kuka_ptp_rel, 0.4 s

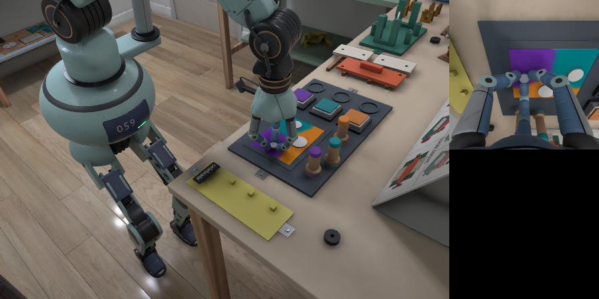R joints -14 29 100 -4 41 -45, 467 125 18, 0 0 -100, 47 88 0, 15, tips 0 -15 146, 13 8 146, -13 8 146. Torso joints 206. Base. Camera 822 -320 541, -55 47 -69, 70 70 -9

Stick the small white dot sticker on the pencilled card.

GRIP(22.8)
SET_thumb({thumb_x 0.0, thumb_y -5.1, thumb_z 0.9})
SET_index({index_x 4.0, index_y 1.8, index_z 0.1})
SET_middle({middle_x -4.3, middle_y 1.8, middle_z -0.1})
